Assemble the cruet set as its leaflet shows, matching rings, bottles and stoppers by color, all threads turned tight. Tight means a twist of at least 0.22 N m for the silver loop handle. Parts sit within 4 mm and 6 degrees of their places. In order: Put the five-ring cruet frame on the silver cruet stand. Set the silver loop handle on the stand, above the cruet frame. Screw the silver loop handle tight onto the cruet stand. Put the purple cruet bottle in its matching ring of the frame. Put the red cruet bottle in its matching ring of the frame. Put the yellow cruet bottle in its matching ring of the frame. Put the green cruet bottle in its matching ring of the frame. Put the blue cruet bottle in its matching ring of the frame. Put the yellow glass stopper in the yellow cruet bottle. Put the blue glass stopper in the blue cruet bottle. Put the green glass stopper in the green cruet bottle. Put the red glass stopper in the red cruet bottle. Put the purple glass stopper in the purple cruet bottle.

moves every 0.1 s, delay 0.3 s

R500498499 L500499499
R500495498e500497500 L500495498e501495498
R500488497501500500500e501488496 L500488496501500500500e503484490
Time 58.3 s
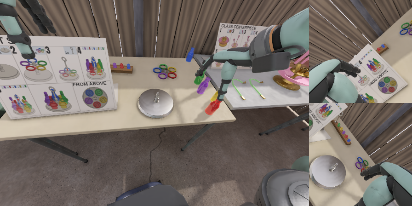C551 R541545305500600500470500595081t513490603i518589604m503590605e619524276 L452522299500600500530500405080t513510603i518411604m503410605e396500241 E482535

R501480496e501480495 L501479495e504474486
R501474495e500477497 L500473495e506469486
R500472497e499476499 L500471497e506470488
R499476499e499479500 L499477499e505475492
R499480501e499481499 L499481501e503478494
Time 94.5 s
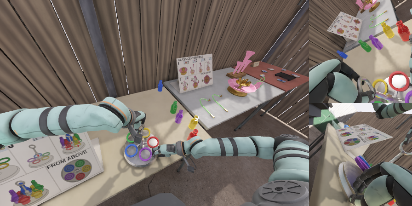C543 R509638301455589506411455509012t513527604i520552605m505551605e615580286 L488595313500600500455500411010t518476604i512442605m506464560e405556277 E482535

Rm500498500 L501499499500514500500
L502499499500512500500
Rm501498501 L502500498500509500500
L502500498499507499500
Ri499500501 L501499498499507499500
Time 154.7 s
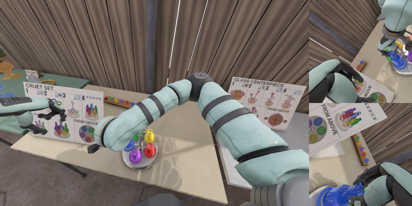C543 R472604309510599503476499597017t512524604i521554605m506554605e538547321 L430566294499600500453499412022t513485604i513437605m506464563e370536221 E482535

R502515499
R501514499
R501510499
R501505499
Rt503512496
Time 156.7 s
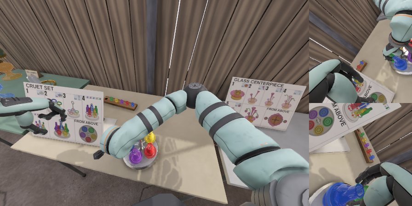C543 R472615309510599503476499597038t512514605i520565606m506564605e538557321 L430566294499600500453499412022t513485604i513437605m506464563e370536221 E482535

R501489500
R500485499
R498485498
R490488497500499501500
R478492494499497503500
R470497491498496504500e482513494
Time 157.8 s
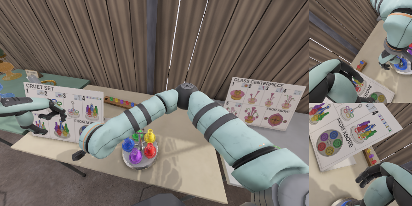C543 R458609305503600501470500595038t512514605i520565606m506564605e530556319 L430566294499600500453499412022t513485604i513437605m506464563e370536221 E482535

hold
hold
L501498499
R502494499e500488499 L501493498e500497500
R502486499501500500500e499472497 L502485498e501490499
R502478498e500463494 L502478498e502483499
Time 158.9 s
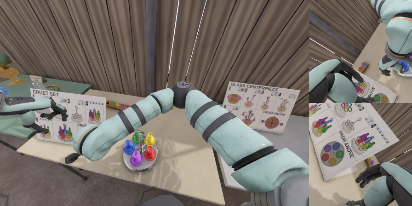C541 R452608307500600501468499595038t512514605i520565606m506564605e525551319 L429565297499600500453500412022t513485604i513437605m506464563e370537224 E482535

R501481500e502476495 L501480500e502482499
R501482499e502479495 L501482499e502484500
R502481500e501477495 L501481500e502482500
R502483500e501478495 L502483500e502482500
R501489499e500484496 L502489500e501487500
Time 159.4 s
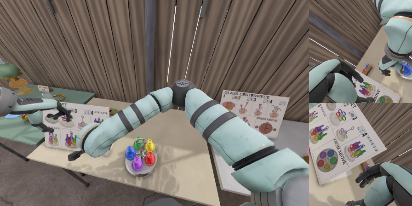C539 R450609313500600501468499595038t512514605i520565606m506564605e524548321 L427566303499600500453500412022t513485604i513437605m506464563e369539229 E482535

R501496499499500500500e498493497 L501496500499500500500
hold
L501499500500500500500
hold
hold
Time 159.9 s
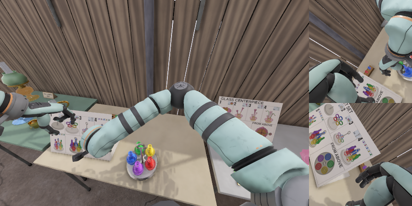C537 R449613316500600500468500595038t512514605i520565606m506564605e523548323 L426570307499600500453499411022t513485604i513437605m506464563e368541232 E482535

B500501499
B499503496
B497507490
B496511483
B495515476
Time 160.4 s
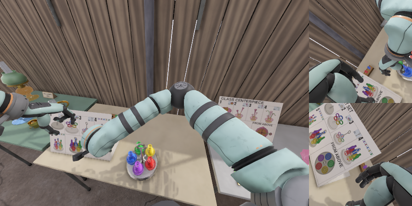C538 R449613316500600500468500595038t512514605i520565606m506564605e523548322 L426570307499600499453499411022t513485604i513437605m506464563e368541231 E482535

B493519470
B492523465
B491527460
B490530454
B488534448
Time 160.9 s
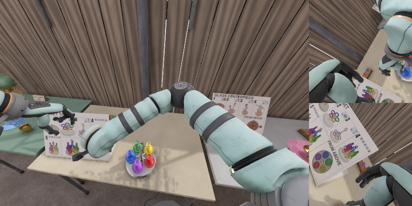C538 R449613316500600500467500595038t512514605i520565606m506564605e523547322 L425569306499600499453499411022t513485604i513437605m506464563e368541231 E482535

B488537443
B487540439
B486543435
B486545431
B486548428
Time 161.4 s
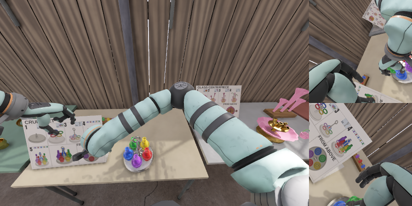C538 R449613316500600500468500595038t512514605i520565606m506564605e522548322 L425569307499600499453499411022t513485604i513437605m506464563e368541231 E482535

B485550425
B484552421
B484553419
L501498499 B483554418
B483554417
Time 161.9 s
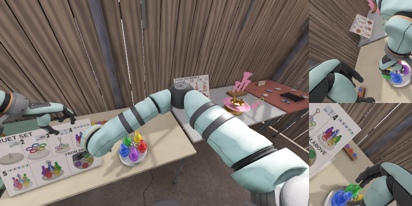C538 R449613316500600500467500595038t512514605i520565606m506564605e522548322 L425569307499600499453499411022t513485604i513437605m506464563e368541232 E482535

B483555416
B484556416
B484556416
B484555417
B483554418
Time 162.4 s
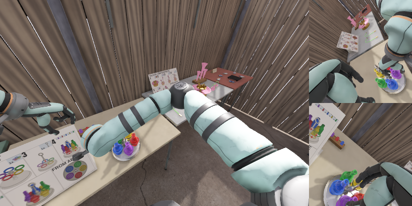C537 R449613316500600500467500595038t512514605i520565606m506564605e523548323 L425569307499600499453499411022t513485604i513437605m506464563e368541232 E482535

B484553419
B484552421
B485550424
B485548427
B486546430
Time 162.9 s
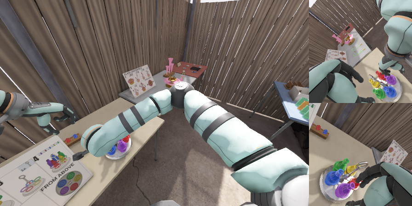C537 R449613316500600500468500595038t512514605i520565606m506564605e523548323 L426569307499600499453499411022t513485604i513437605m506464563e369541232 E482535

B486544434
B487541438
B488537443
B489534448
B490531453
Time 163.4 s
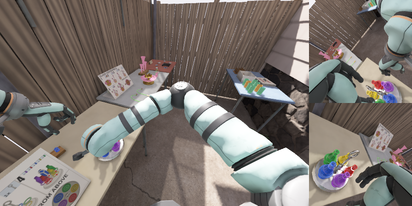C537 R449613316500600500468500595038t512514605i520565606m506564605e523548323 L426569307499600499453499411022t513485604i513437605m506464563e369541232 E482535

B491527458
B492524463
B493520469
B494516476
B495512482
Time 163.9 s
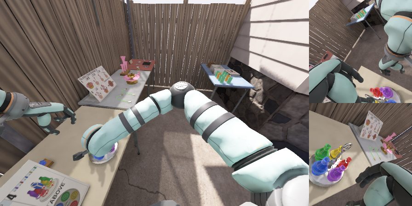C537 R449613316500600500468500595038t512514605i520565606m506564605e524548323 L426569307499600499453499411022t513485604i513437605m506464563e369541232 E482535

B497508488
B499503494
hold
hold
hold
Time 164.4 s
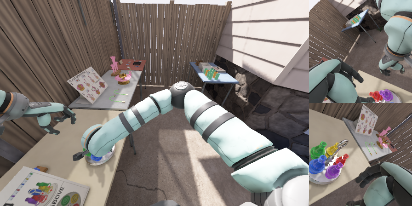C537 R450613316500600500468500595038t512514605i520565606m506564605e524548323 L426569307499600500453499411022t513485604i513437605m506464563e369541232 E482535

hold
hold
hold
hold
hold
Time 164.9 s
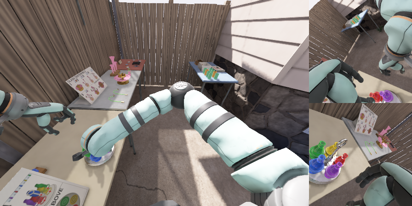C538 R449613316500600500468500595038t512514605i520565606m506564605e523547322 L426569306499600499453499411022t513485604i513437605m506464563e368540231 E482535

E504501
E522505
E552512
E586520
E615527
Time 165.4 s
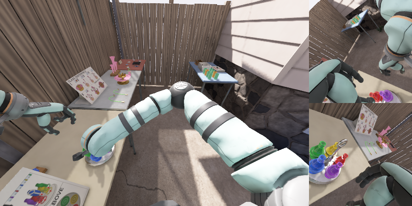C538 R450613316500600500468500595038t512514605i520565606m506564605e523547322 L426569307499600499453499412022t513485604i513437605m506464563e369540232 E482535

E632530
E634531
E621528
E595522
E559514
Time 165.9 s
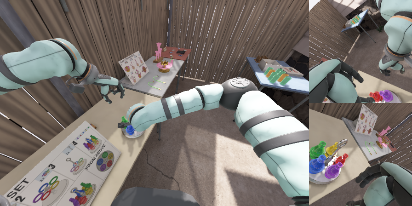C544 R493610330500600500513500599038t512514605i520565606m506564605e562545303 L468567332499600500419499441022t513485604i513437605m506464563e384538290 E508541

hold
hold
hold
hold
hold
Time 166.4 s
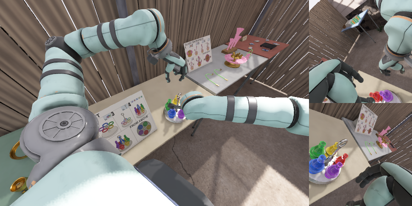C550 R540608323500600500557500582038t512514605i520565606m506564605e589543267 L519565336499600500401499485022t513485604i513437605m506464563e424536338 E536547

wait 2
Lt500502501i500497501m499500502
Lt500510502i502488502m499496517
Lt500518501i504481501m499482534
Lt500521498i505482499m500455538
Lt500516497i505486497m501455524
Lm501467508
Li502496499m501483500
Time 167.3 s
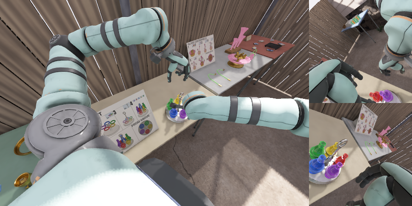C550 R541608322500600500558500582038t512514605i520565606m506564605e590543266 L520565336499600500401499486039t513494606i515425607m504461581e426536339 E537547

Lt500502500
hold
hold
L499499499t500497501m500501500
R503497496500498500500 L497500501500499500500t500489501i500506501m500507500
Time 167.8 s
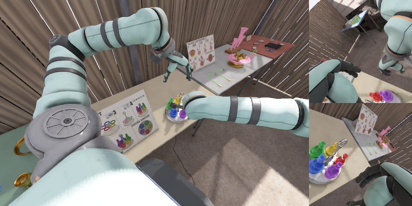C550 R541608322500600500558500582038t512514605i520565606m506564605e590543266 L520565336499600500401499486080t513510603i520410604m505412605e426536339 E537547

R506496494500496500500 L493503504500497500500t500489501i500511501m500512500
R512494489500493500500 L486507509500494500500t500488500i500513500m500513500
R518492485500489500500 L478511515500491500500t500489500i500511500m500513500
R523489481500485500500 L471516521500487500500t500488500i500511500m500512500
R527488478500483500500 L466519526501485500500t500488500i500512500m500512500
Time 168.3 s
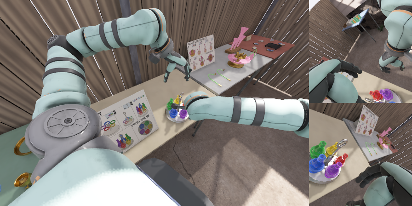C550 R543608321500600500555500583038t512514605i520565606m506564605e592543265 L518566337499600500401499484072t513502605i520417606m505417605e424536338 E537547

R529488477500483500500 L464520528501485500500t500496500i500502500m500501500
R529489477500483500500 L463521528500485501500i500501500m500501500
R526489480500485500500 L462521528500484501500t500501500i500501500m500501500
R521491483500487500500 L462521529501483500500t500496500i500504500m500504500
R514494488500491500500 L462522529501484500500t500498500i500502500m500502500
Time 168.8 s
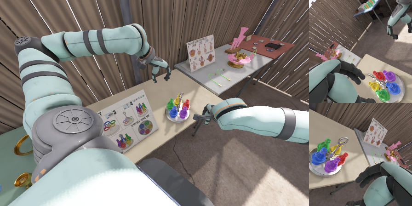C550 R555603312500600500531500595038t512514605i520565606m506564605e610542249 L502576350500600500408500461039t513487605i520434605m505434605e408533327 E537547

R508496493499495500500 L463524528500484500500t500498500i500501500
R504497497 L463525528500484501500t500493499i500504499m500503499
R501498499500499500500 L464526527501484501500t500499500i500501500m500501500
L465529525501484500500t500494499i500503500m500503500
L466531524501484500500t500502500i500500501m500500501
